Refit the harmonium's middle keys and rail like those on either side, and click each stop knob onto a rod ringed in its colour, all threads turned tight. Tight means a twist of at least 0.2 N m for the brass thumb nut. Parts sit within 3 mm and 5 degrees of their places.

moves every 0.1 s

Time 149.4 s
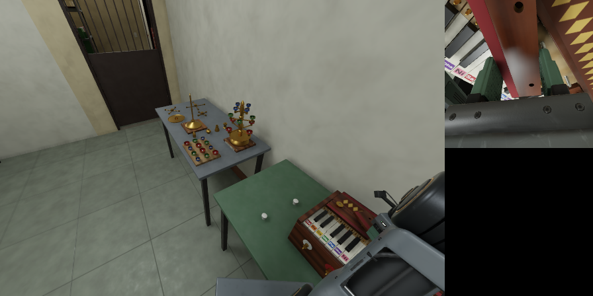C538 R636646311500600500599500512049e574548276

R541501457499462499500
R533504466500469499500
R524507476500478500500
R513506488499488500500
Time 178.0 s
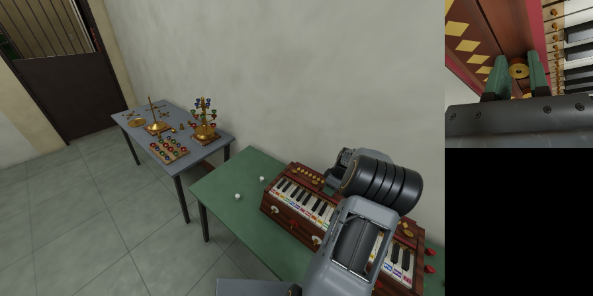C538 R620653366499600500415499447025e577564304

R500500499500562500500
R500500499500562500500
R500500500500558500510
R500500500500538500507
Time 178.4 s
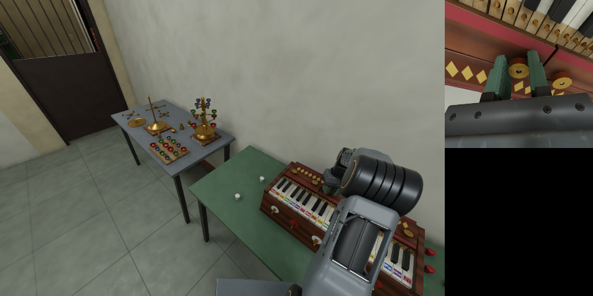C538 R619653366499600500402499520025e577564304

R500500500500511500500
R500500499500478500500
R500500499500453500500
R500500500500442500500
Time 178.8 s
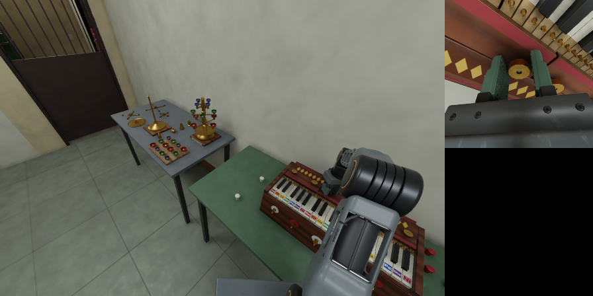C538 R619654365499600500401499488032e577564304

R500500501500439500500
R500500501500439500500
R500500500500438500500
R500500500500439500500
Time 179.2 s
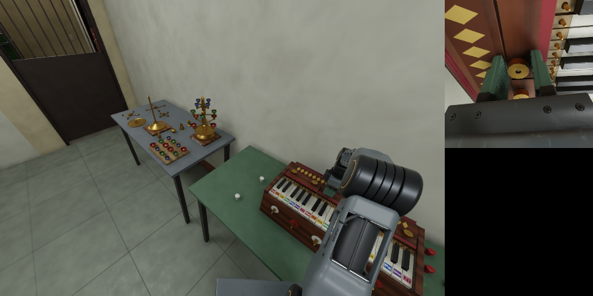C538 R619654366499600500446499416032e577564304

R500500500500439500500
R500500500500438500500
R500500500500439500500
R500500500500438500500
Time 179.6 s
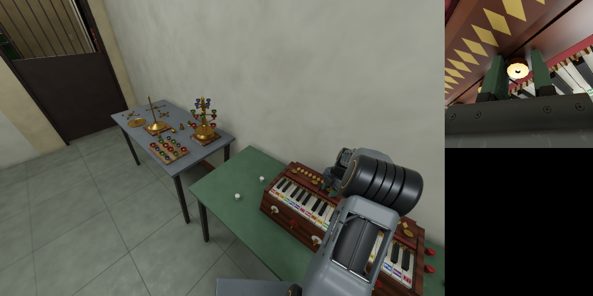C538 R619654366499600500532500405032e577564304

R500500500500439500500
R500500500500439500500
R500500500500438500500
R500500500500439500500
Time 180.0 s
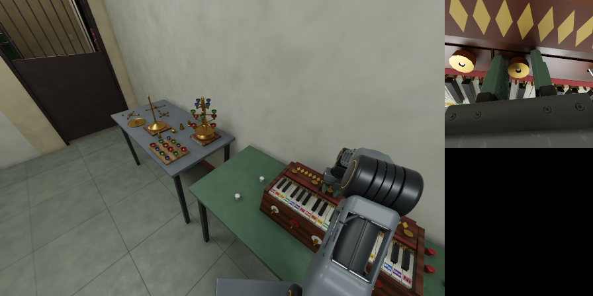C538 R619654366499600500594501466032e577564304

R500500500500439500500
R500500500500439500500
R500500500500439499500
R500500500500438499500
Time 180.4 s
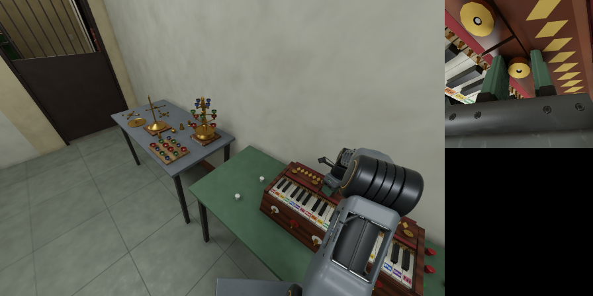C538 R619654366499600500586500551032e577564304

R500499500500439500500
R500500500500439500500
R500500500500440500500
R500500500500439500500
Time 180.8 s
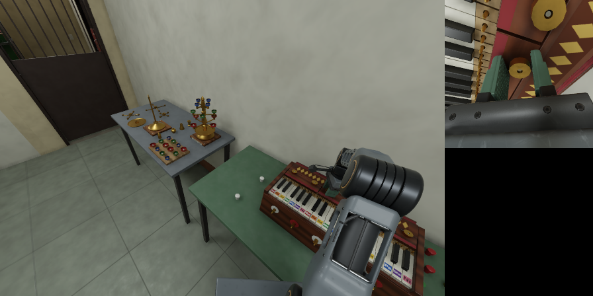C538 R619654366499600500515500599032e577564304

R500500500500438500500
R500500500500438500500
R500500500500443500488
R500500500500463500500
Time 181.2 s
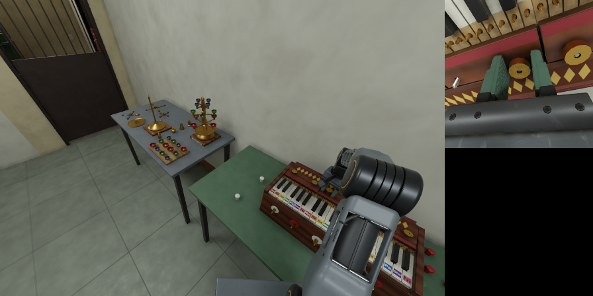C538 R619654366499600500442499582032e577564304

hold
hold
hold
hold
R500500499500501500492
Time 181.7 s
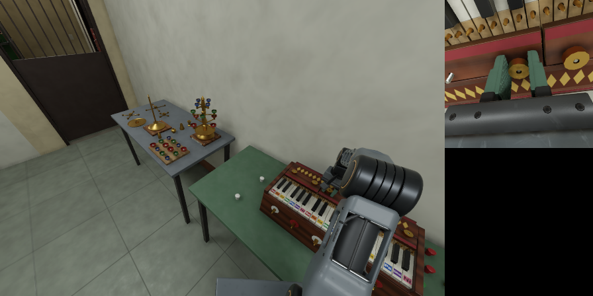C538 R619654366499600500433499574025e577564304

hold
hold
R500500499500524500500
R500500499500549500500
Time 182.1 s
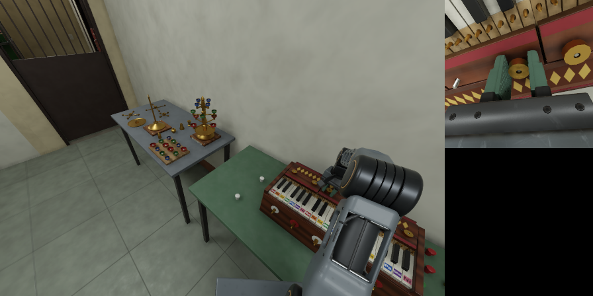C538 R619654366499600500452500588025e577564304

R500500499500560500500
R500500499500561500500
R501500499500562500500
R501500499500562500500
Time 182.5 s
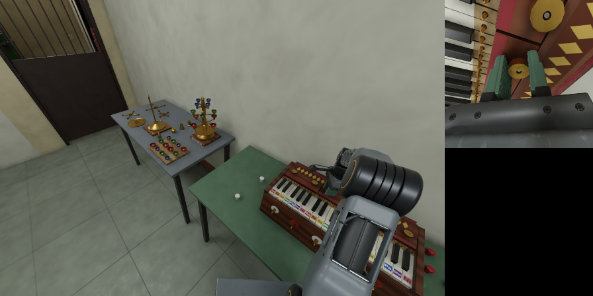C538 R619654366499600500536500593025e577564304

R501500499500563500500
R500500499500563500500
R500500499500562500500
R500500499500561500500
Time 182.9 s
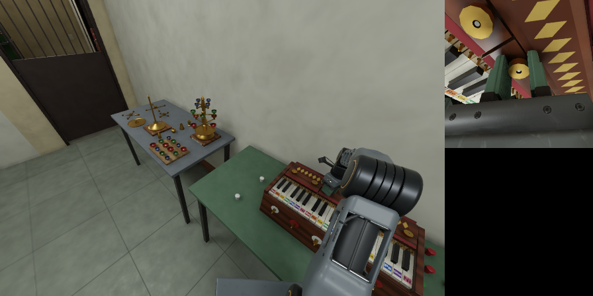C538 R619654366499600500592501540025e577564304

R500500499500561500500
R500500498500562500500
R500500498500562500500
R500500498500562500500
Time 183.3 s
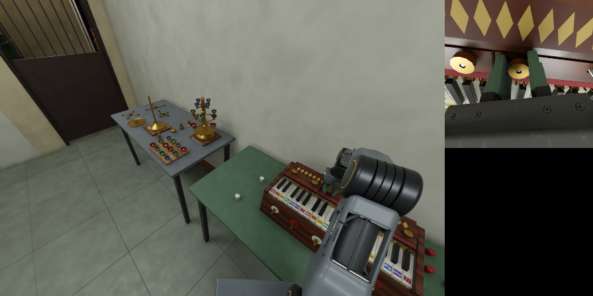C538 R619654366500600500584500445025e577564304

R500500498500563500500
R500500499500562500500
R500500499500562501500
R500500499500563501500
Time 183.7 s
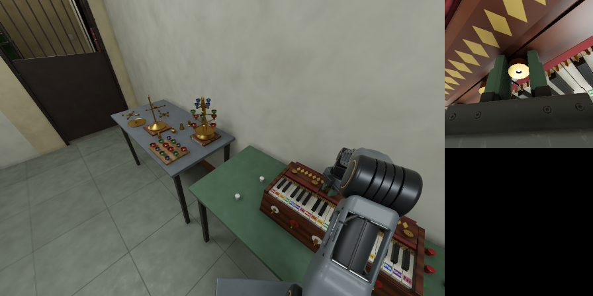C538 R620654366499600500510500400025e577564304

R500500499500563500500
R500500499500562500500
R500500499500561500500
R500500499500561500500
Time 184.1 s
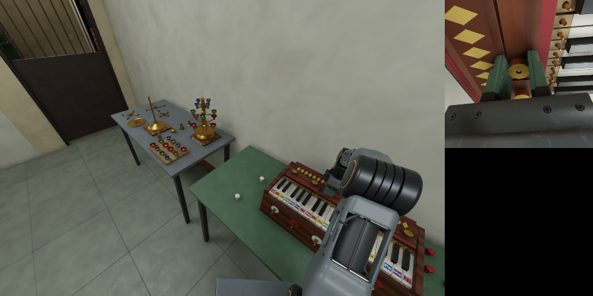C538 R620654366499600500437499423025e577564304

R500500499500561500500
R500500499500561500500
R500500499500562500500
R500500499500558500510
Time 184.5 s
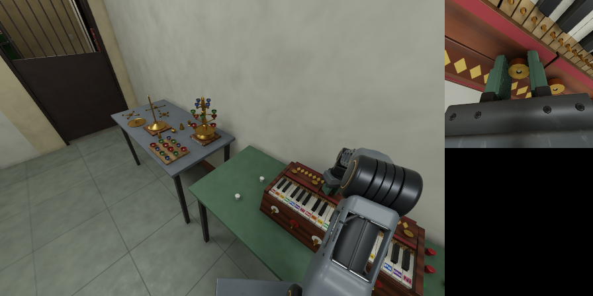C538 R619654366499600500401499510025e577564304

R500500499500539500507
R500500499500511500500
R500500500500480500500
R500500501500456500500
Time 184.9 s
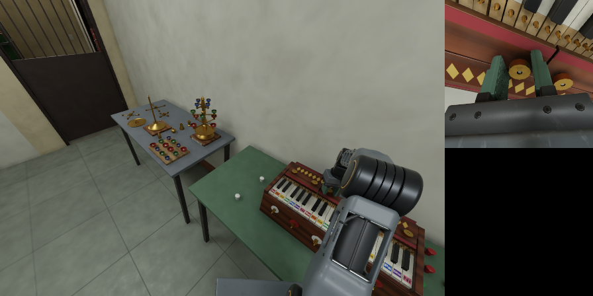C538 R619654365499600500401499512032e577564304

R500500501500443500500
R500500500500441500500
R500500500500442500500
R500500500500442500500
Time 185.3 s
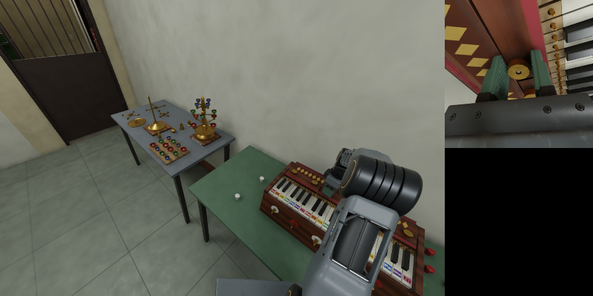C538 R619654366499600500425499433032e577564304

R500500500500441500500
R500500500500441500500
R500499500500441500500
R500499500500442500500
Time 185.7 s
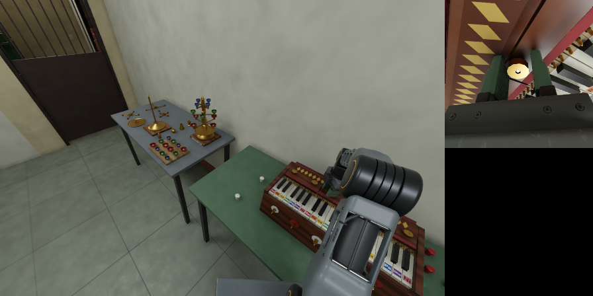C538 R619654366500600500501500400032e577564304

R500500500500441500500
R500500500500441500500
R500500500500441500500
R500500500500441500500
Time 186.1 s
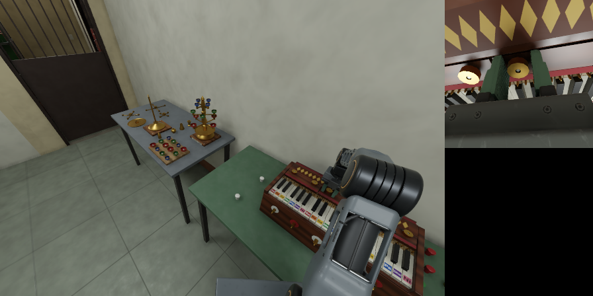C538 R619654366499600500576501436032e577564304

R500500500500442500500
R500500500500442500500
R500500500500442500500
R500500500500441500500
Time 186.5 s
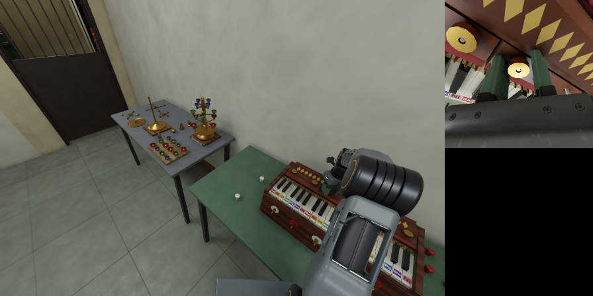C538 R619654366499600500599501514032e577564304

R500500500500441500500
R500500500500441499500
R500500500500441499500
R500500500500446500488
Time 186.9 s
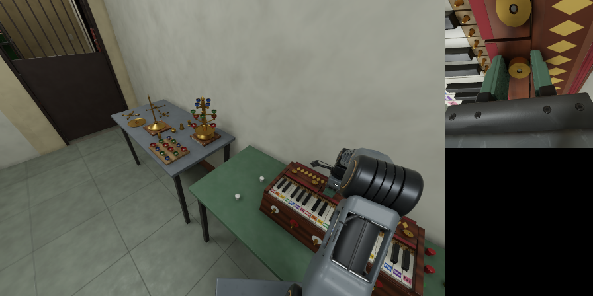C538 R619654366499600500554500584032e577564304

R500500500500466500500
hold
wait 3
R499499499499501500492
hold
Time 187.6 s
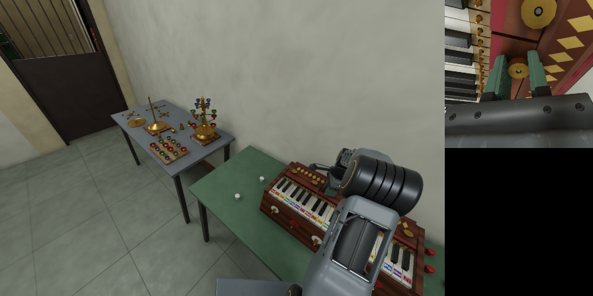C538 R620654366500600500537500593025e577564304

hold
R499500499500524500500
R499500499500548500500
R499500499500559500500
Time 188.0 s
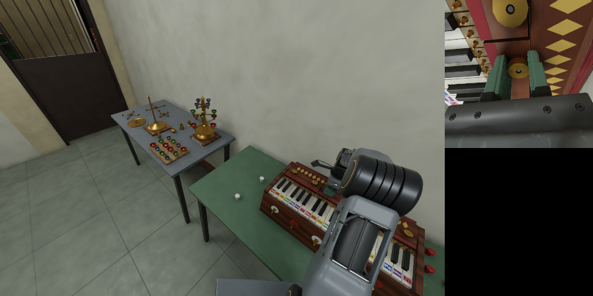C538 R620654366500600500572500569025e577564304

R499500499500559500500
R500500500500559500500
R500500500500559500500
R500500500500559500500
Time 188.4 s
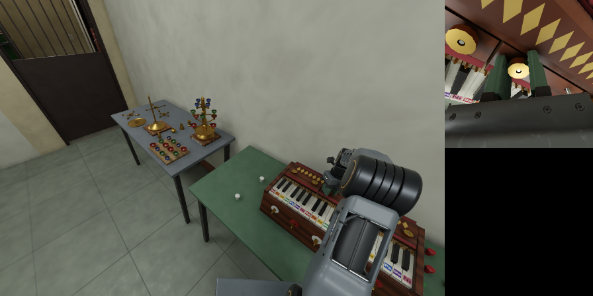C538 R619654366500600500600500492025e577564304

R500500500500555500500
R500500500501543500500
R500500500501529500500
R500500500500521500500
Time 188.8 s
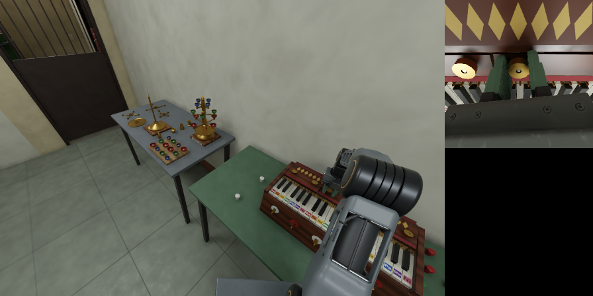C538 R619654366500600500580500440025e577564304

R500500500500520500500
R500500500500520500500
R501500500500522500500
R501500500500534500500
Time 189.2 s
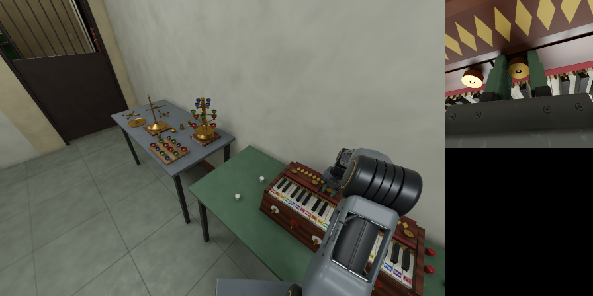C538 R619654366500600500556500417025e577564304

R501500500500548500500
R501500499500557500500
R501500499500557500500
R500500500500478500500 B500500500
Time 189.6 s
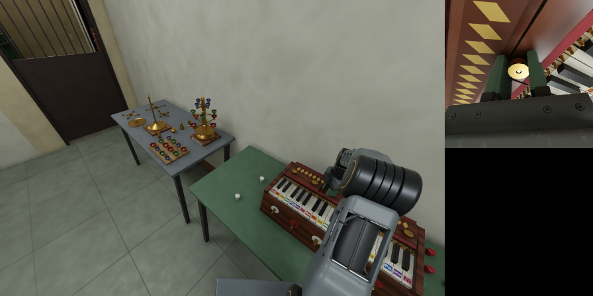C538 R619654366499600500489500401024e577564304

hold
hold
hold
hold
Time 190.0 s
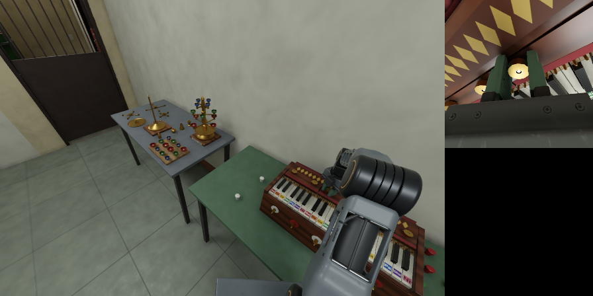C538 R619654366499600500530500405024e577564304

R500500499500508500490
R500500500500515500500
R500500500500512500500
hold
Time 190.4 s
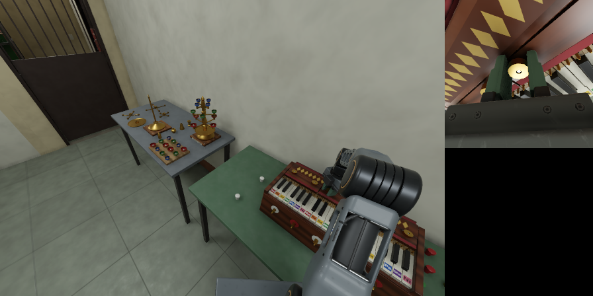C538 R619654366499600500516500401023e577564304

hold
hold
hold
R500500500500508500500
R500500500500515500500
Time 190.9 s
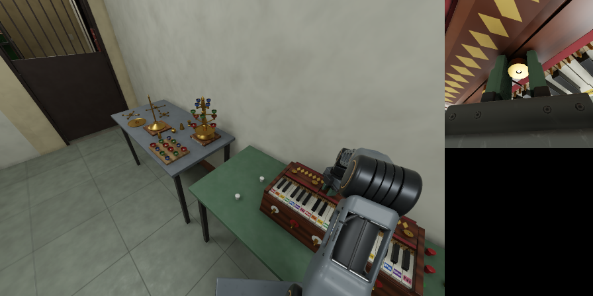C538 R619654366499600500509500400023e577564304

R500500500500512500500
hold
hold
R500500500500507500500
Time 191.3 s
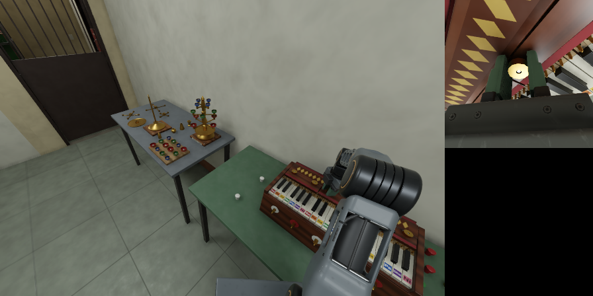C538 R619654366499600500501500400023e577564304

R500500500500513500500
R500500500500511500500
hold
hold
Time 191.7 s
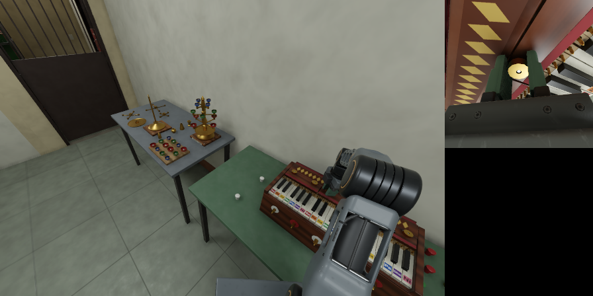C538 R619654366499600500490500401023e577564304

R499500500500505500500
R499500500500508500500
R500500500500506500500
R500500500500503500500
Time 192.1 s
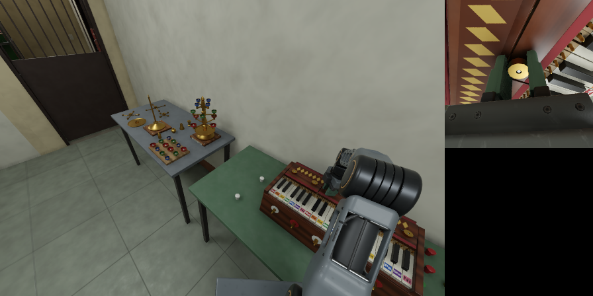C538 R619654366499600500483500401023e577564304

hold
hold
R500500500500501500511
hold
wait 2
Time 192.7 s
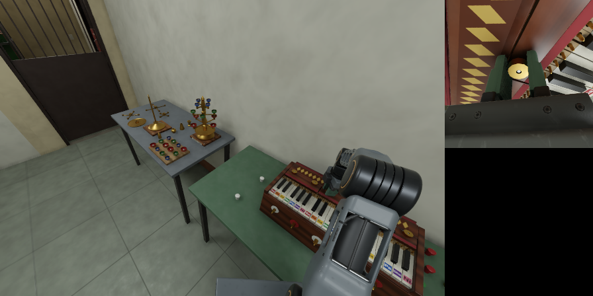C538 R619654366499600500482500402028e577564304

hold
hold
hold
hold
R500491500
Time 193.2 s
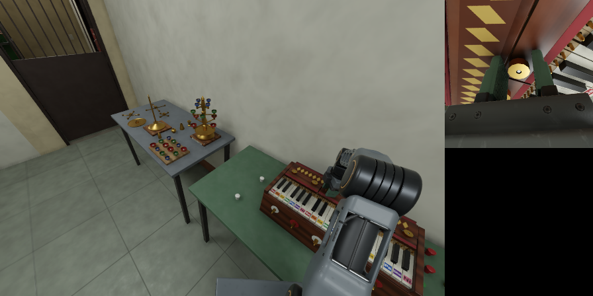C538 R619654366499600500482499402034e577564304

R500483500
R499479499
R499483499
R500489500
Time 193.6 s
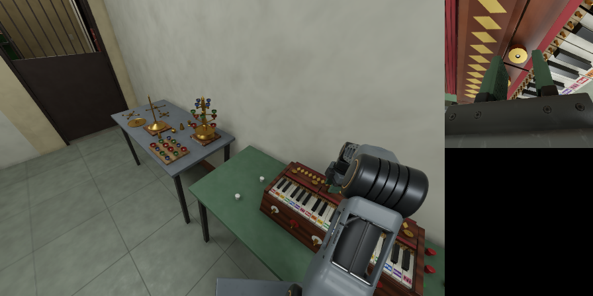C538 R619646366499600500482500402034e575562302

hold
hold
hold
B500500499
B504500491
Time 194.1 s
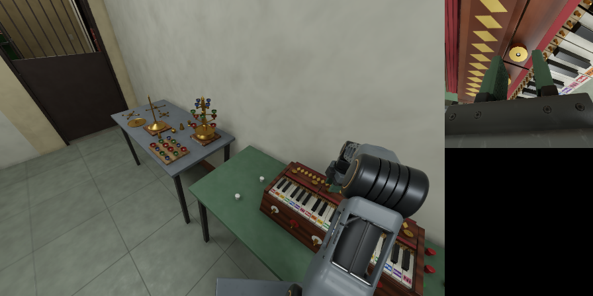C538 R619646366499600500482500402034e575562302

B510500476
B517499456
R502501500 B523499440
R502500499 B527498430
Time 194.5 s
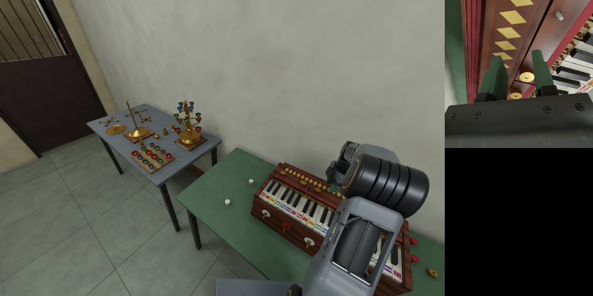C538 R620646366499600500482500402034e574562301

B529498425
R500500500500501500500 B529497423
R501500500 B527498429
B523498441
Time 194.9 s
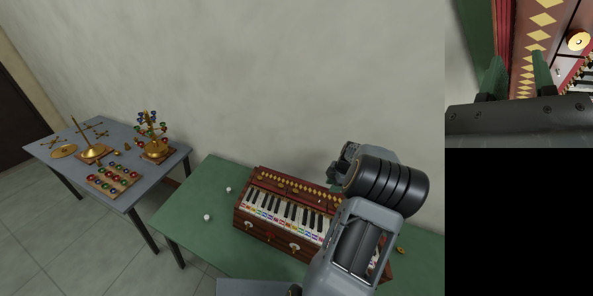C538 R620646365499600500481500402034e574562301

B518498456
R499500500 B511499473
R498500500
R497499500500499500500
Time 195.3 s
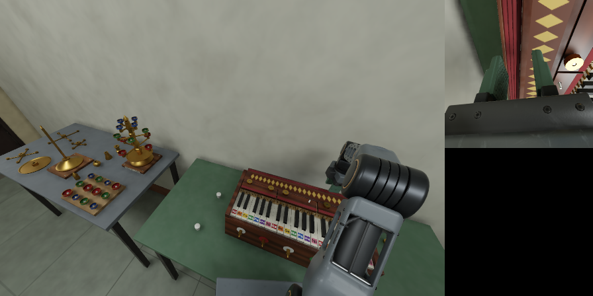C538 R619646366499600500481500402034e575562302

hold
hold
hold
hold
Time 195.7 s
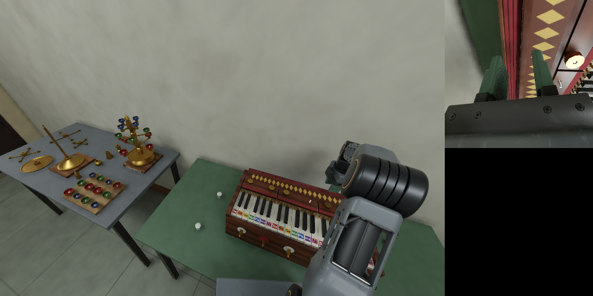C538 R619646366499600500482499402034e575562302

hold
R513500492500500500519
R527501483
R542502475500499500500
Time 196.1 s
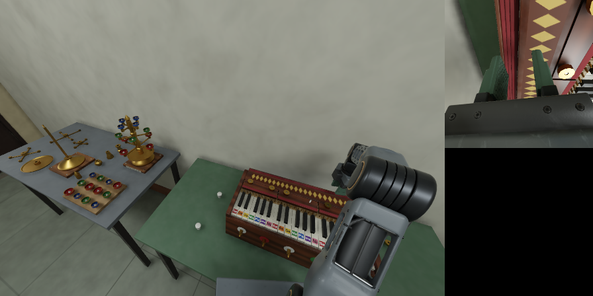C538 R627646361499600500482500402034e577562301

R549502471
R553502469500499500500
R554504468
R554508467500499499500
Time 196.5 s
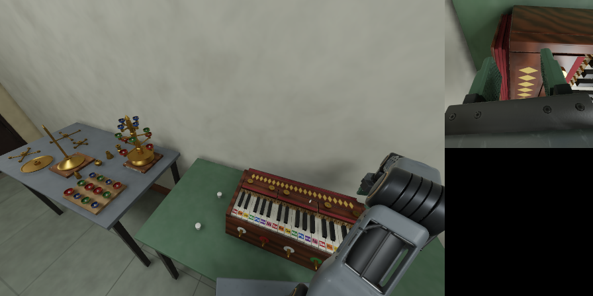C538 R646647350499600500484500401053e588567297

R551515469500499499500
R545527473
R540540477500499500500
R535548480
